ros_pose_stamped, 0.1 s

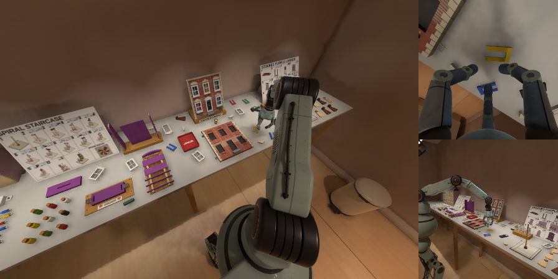R 445 -462 72, 1 0 -100, 21 -98 0, 44, tips 0 -30 146, 26 15 147, -26 15 147. Base. Camera 35 172 745, 55 -31 -78, -49 -87 0
pose: {position: {x: 0.4451, y: -0.4617, z: 0.0716}, orientation: {x: -0.994, y: -0.107, z: -0.003, w: 0.001}}
gripper: {position: 0.0445}
thumb: {thumb_x: 0.0000, thumb_y: -0.0299, thumb_z: 0.1462}
index: {index_x: 0.0262, index_y: 0.0151, index_z: 0.1466}
middle: {middle_x: -0.0265, middle_y: 0.0152, middle_z: 0.1469}
base: {forward: 0.0000, left: 0.0000, turn_left: 0.000}

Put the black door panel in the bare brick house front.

pose: {position: {x: 0.4452, y: -0.4615, z: 0.0718}, orientation: {x: -0.994, y: -0.107, z: -0.003, w: 0.001}}
gripper: {position: 0.0444}
thumb: {thumb_x: 0.0000, thumb_y: -0.0304, thumb_z: 0.1458}
index: {index_x: 0.0269, index_y: 0.0155, index_z: 0.1466}
middle: {middle_x: -0.0269, middle_y: 0.0147, middle_z: 0.1461}
base: {forward: 0.0107, left: -0.0335, turn_left: -0.012}
